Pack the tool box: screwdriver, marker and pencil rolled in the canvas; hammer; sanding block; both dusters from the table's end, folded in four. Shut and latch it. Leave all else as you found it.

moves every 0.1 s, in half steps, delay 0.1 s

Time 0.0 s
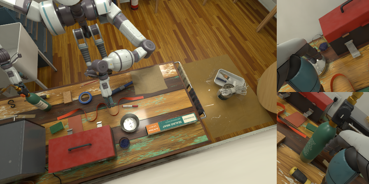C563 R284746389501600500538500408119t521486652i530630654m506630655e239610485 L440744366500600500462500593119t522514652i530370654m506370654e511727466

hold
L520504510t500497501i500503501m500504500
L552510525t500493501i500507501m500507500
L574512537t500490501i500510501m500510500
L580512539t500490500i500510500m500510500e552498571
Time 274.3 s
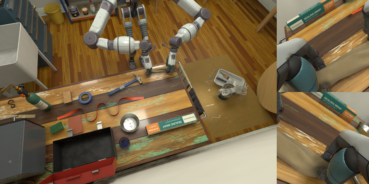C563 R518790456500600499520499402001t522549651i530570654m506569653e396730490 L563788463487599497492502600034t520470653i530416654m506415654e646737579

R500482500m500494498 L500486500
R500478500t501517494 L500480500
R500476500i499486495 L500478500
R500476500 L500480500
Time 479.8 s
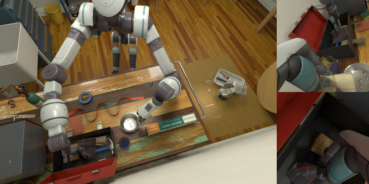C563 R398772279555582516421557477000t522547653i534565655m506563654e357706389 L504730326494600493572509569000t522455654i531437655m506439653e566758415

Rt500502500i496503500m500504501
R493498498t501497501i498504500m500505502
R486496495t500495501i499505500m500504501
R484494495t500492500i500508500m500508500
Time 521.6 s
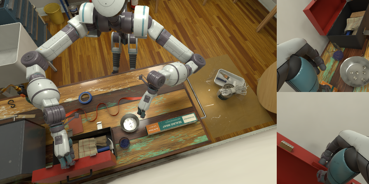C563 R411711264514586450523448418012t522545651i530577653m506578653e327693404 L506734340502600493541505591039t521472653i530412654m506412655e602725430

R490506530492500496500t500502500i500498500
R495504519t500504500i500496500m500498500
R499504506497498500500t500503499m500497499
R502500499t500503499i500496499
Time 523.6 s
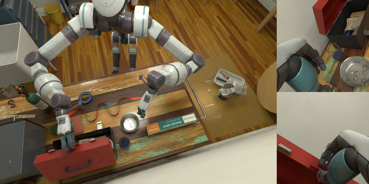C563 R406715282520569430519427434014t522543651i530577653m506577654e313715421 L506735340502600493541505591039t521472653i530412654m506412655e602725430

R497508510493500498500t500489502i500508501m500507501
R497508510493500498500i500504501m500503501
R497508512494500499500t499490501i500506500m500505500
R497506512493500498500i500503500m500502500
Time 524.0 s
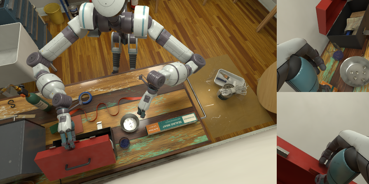C563 R405717284521565427518424437032t522531653i530585654m506583655e312720424 L506735340502600493541505591039t521472653i530412654m506412655e602725430

R497508510493500498500t499492501i500506500m500505500
R496508508493500498500i500503500m500503500
R497506510493500498500t500494500i500506500m500505500
R497508510492500499500t500497499i500503500m500502500
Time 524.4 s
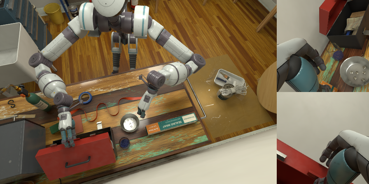C563 R405718287522561424516421441047t521522654i530590654m506588654e311725427 L506734340502600493541505591039t521472653i530412654m506412655e602725430

R497508510492500499500t500496499i500505500m500505500
R497510510494500499500t501499499
R497514512t501497499i500506500m500506500
R497516515
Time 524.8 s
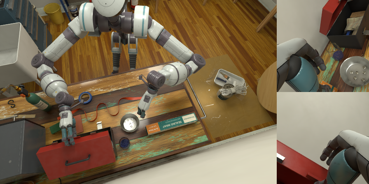C563 R404720289522558421516418444058t521516653i530596654m506594655e311730431 L506734340502600493541505591039t521472653i530412654m506412655e602725430

R497520515499500498500t500496500i500506500m500506500e493512518
R497520515t500499500m500504500
R497522515t500497500i500506500m500506500
R495522514t501500501i500503500m500503500
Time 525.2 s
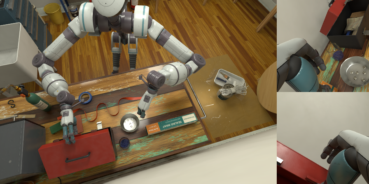C563 R403724293522557421515418445071t521510652i530603654m506600655e310733434 L505734340502600493541505591039t521472653i530412654m506412655e602725430

R496522511t501498501i500505500m500505500
R496522511t501501501i500503500m500503500
R497524512t501499500i500505500m500506500
R497524510501500502500i500504500m500504500
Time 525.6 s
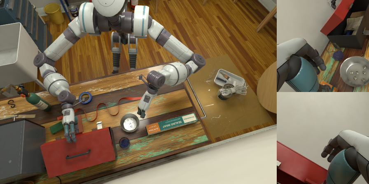C563 R402729296522557421515418445081t522505653i530608654m506605655e309737438 L506734340502600493541505591039t521472653i530412654m506412655e602725430

R497526510t500499500i500505500m500505500
R499526508503500500500t500501500i500503500
R499526508t500501500i500502500m500504500
R498524507503500500500t500502501
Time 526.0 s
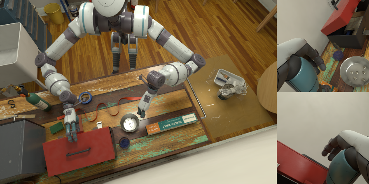C563 R401735298522559422516419443090t522501653i530612654m505611655e309739440 L506734340502600493541505591039t521472653i530412654m506412655e602725430

R498526507t500502501i500501500m500503500e496500505
R499524506503500500500e496502505
R500516503t500505501
Rt500506501
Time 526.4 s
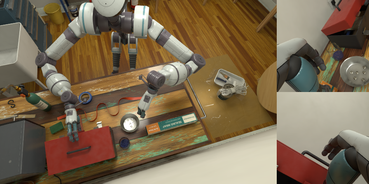C563 R401740299522560423516420442094t522498653i530613654m505613655e309740442 L506735340502600493541505591039t521472653i530412654m506412655e602725430

Rt500507501
Rt499508501
R502500499t499507500i500501500
R501508502
R500514503i500502500m500502500
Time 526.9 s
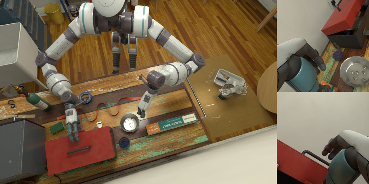C563 R401741299522560423516420442092t521501653i530614654m505613655e309741442 L506734340502600493541505591039t521472653i530412654m506412655e602725430

R500518503501500502500t500504501i500501500
R500518503
R498520504t500503501i500501500
R498520504503500500500
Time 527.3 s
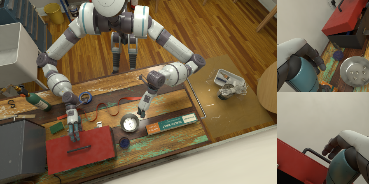C563 R401745300521561424517421441094t521500653i530615655m505615655e309743444 L506735340502600493541505591039t521472653i530412654m506412655e602725430

R500518503
R500514500
R498514501
R498514501
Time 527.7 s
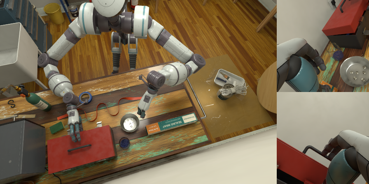C563 R401749300521562424517421441095t521500653i530615655m505615655e310745445 L506735340502600493541505591039t521472653i530412654m506412655e602725430

R500516500t500505500
R500514500
R500512500e501504504
R500512503e500502503
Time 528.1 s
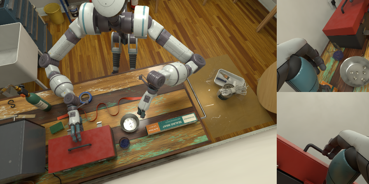C563 R401753301521562424517421441095t522500653i530615655m505615655e310747446 L506734340502600493541505591039t521472653i530412654m506412655e602725430

R499510508e494496505
R497506512503500500500e489488506
R495502514504500502500t499500500e488484507
R495504514506498501500t500497500e488484504
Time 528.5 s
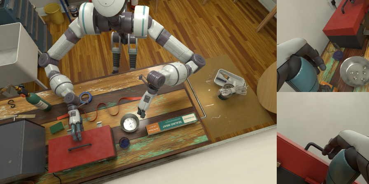C563 R400754303521563425517422440091t521504653i530615655m505615655e309745447 L506734340502600493541505591039t521472653i530412654m506412655e602725430

Re492492503
R500502503501500502500t500497500
hold
hold
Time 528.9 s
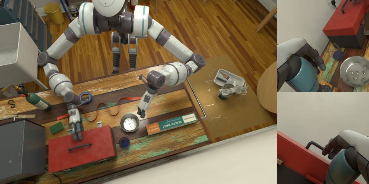C563 R400755304521564426518423438094t521500653i530615655m505615655e308744447 L506735340502600493541505591039t521472653i530412654m506412655e602725430

R503498520t500501500i500498500m500498500 L473500478500504500500
R506496541502500499500t500503500m500499500 L446502456503508500500
R505500546503500500500t501512501i500492501m500496500 L433502445503510500500
R507500545t500501500i500499500m500499500 L435502444503510500500
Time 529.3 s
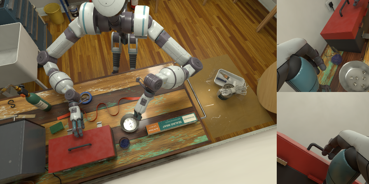C563 R401754311521565427518424438088t522505654i530612655m505613655e305744451 L496735332501600495545504589039t521472653i530412654m506412655e593728420

R508496547 L437502447503510500500
R511498547503500500500t500498499i500501499m500498500e484490522 L438502449500510500500
R520506540t500504500i500495500m500495500e493498513 L438502449500510500500
R529516531t500508500i500494500m500491500e504512505 L437502447501510502500
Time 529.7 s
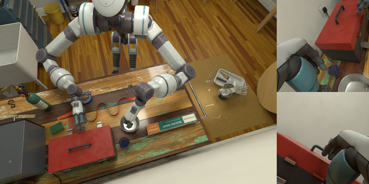C563 R403754321520566427518425437084t522506653i530610654m505610655e303743456 L483735321501600497552502585039t521472653i530412654m506412655e579731406

R533524527t500505500i500494500m500495500 L439502446501510502500e441496449
R534522524t500503500i500495500m500495500 L439502446500510500500e441492452
R535520526t500503500i500496500 L437500447500508500500
R535520529503500500500t500503500m500498500 L435502449501508502500
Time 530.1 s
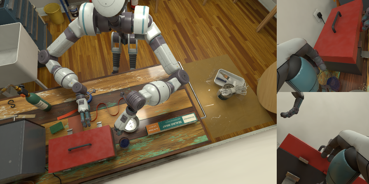C563 R411759326520566428518425437072t522511653i530603654m505603655e306748456 L469735310501600499558501581039t521472653i530412654m506412655e565729395

R533520527t500515499i500490500m500495499 L437502447501510502500
R531522524t500501500i500498500m500498500 L440502448500510500500
R523528517t500501500i500497500m500495500 L446510456500508500500
R513530510t500501500i500497500m500495500 L452516464498508501500
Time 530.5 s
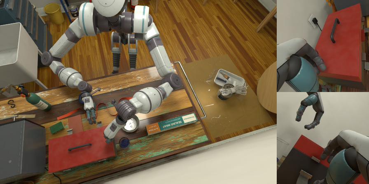C563 R417764332520567428518425436061t522517653i530598655m506599654e309754457 L455736299500600501564499577039t521472653i530412654m506412655e551728387

R508532507m500495500e508512507 L456522468498508501500
R509532506t500501500i500499500m501500500 L456522468498508501500
R508532504t500509499i500494499m500497499 L454520467498506501500
R506532505t500501500i500499500m500499500 L457520470498506501500
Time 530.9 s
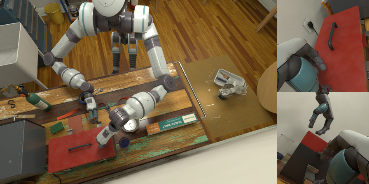C563 R419771333520567428518426436053t522521653i530594654m506595654e311757459 L445741292500600501568500573039t521472653i530412654m506412655e540728383

R504518502t500503500i500498500 L473510481
R501506502t500498501i500502501
R501500502t500499500 L503500500
Ri500501500
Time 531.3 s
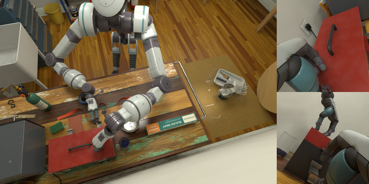C563 R420774333520567428518425436051t522523653i530594655m506594654e312759460 L442742289500600500570500572039t521472653i530412654m506412655e537727382

hold
hold
R501512494 L500506500
R503524488 L500510500
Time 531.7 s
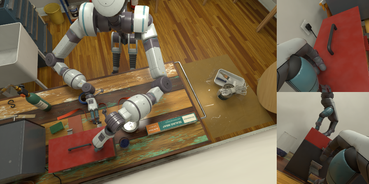C563 R420774333520567428518426436051t522522653i530594655m506594654e312760460 L442743289499600500570500572039t521472653i530412654m506412655e537728382

R503530485 L500514500
R503526485 L500512500
R504520479 L500512500
R506508475e510502480 L500514500
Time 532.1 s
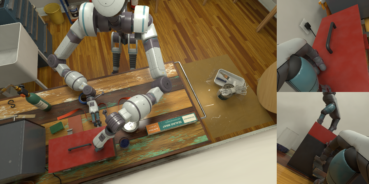C563 R421780329520567428518425436052t522522653i530594655m506594654e316763459 L442745289499600500570501572039t521472653i530412654m506412655e537729383

R505492481 Lt501501500
R503476490
R498464501 Lm500499500
R496458505497500500500 Lt501501501
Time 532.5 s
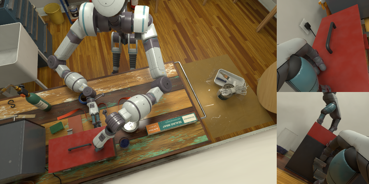C563 R421776327520567428518425436054t521520653i530594655m506594654e315761456 L442745289499600500570501572039t521472653i530412654m506412654e537729383

R496456505494500499500t500503500
R500456503493500498500t500501500i500503500m500502500
R500452497490500497500e495492496 Lt502502501
R502450493486500495500i500502500 Li500500501
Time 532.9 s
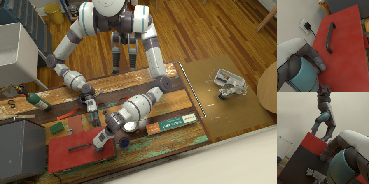C563 R421765328521562425517422440056t522520653i530596655m506596654e314759456 L442745290500600500570500572040t521471653i530412654m506411654e537729383

R503452488485500497500t499497500i500504500m500504500
R504456482486500495500t499499500i500501500m500502500
R506458475489500496500t500496500i500504500m500504500 Lt502502500
R508464474t500494500i500505500m500505500e508492474 Li501499500
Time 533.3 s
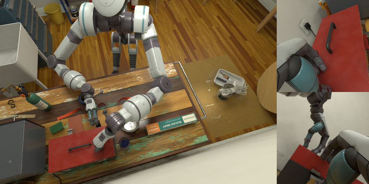C563 R422755324523554419515416448063t521516653i530599655m506599654e316761454 L442745289499600500570501572039t521472653i530412655m506411654e537729383

R508470471501500502500 Lt502503500
R508478471506500501500t500497500
R505490484 Li500499500
R501498494t500501500
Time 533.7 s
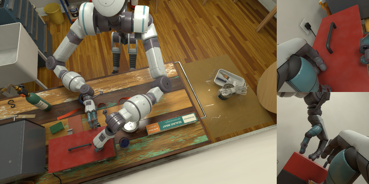C563 R424750319523556420515417446073t521509653i530603655m506603654e317757448 L442745289499600500570501572040t521472653i530412655m506411654e537729383

R499502498501500502500t501502500
Rt501503500 Li500499500
hold
Rt500503500
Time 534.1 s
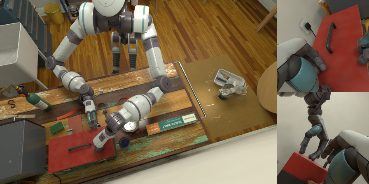C563 R423750319522556420515417446072t521511653i530603655m506603654e317757448 L442745289499600500570501572040t521472653i530412655m506411654e537729383

Rt500503500
R500502497t500504500
R501502494
hold
hold
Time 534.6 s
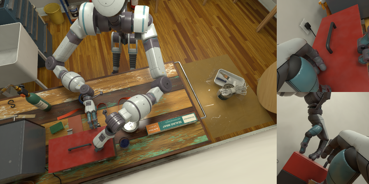C563 R423750319522556420515417446070t521513653i530603655m506603654e317757447 L442745289499600500570501572040t521472653i530412655m506411654e537729383

hold
R503498488
R506496478503500500500 Lt501503501i499499500
R506498478
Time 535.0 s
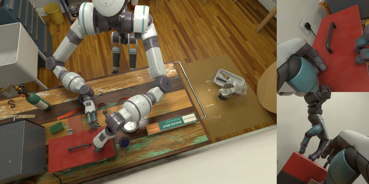C563 R424749317522557421516418445069t521513653i530603655m506603654e318757445 L442745289499600500570501572040t521472653i530412654m506411654e537729383

R504500482
R503502485 Li500499500
R502500486t501501500 Lt502503501
hold
